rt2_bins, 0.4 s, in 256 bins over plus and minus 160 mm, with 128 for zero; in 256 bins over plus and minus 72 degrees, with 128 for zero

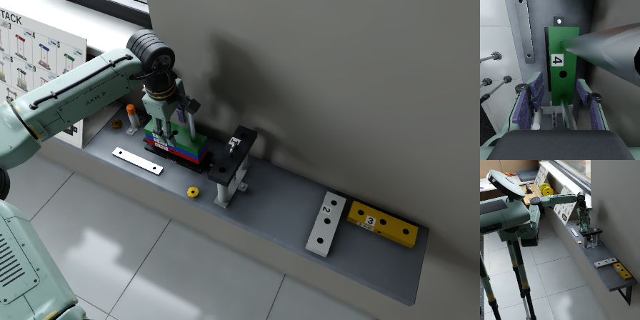R 751 132 122, 11 -2 -99, 98 -15 11, 60. Base. Camera 262 -176 806, 54 15 -83, 30 -95 2

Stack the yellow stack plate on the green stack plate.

0 74 113 150 128 129 128 136 128 128 128
